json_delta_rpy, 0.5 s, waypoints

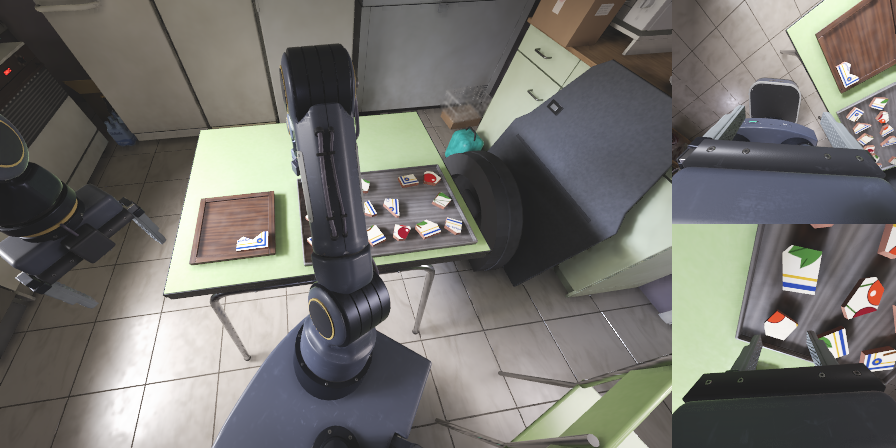R 367 -530 53, 0 0 -100, -90 44 0, 65. L 373 -59 318, 0 0 -100, 0 -100 0, 110. Base. Head -60 55. Camera 8 -64 686, 28 -49 -82, -87 -49 0

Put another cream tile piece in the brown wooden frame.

{"right": {"position": {"x": -2.9, "y": -9.9, "z": -6.0}, "rotation": {"roll": 0.1, "pitch": -0.2, "yaw": 1.0}}, "left": {"position": {"x": -0.1, "y": 0.1, "z": 0.0}}, "head": {"pan": 0.1, "tilt": 0.0}}
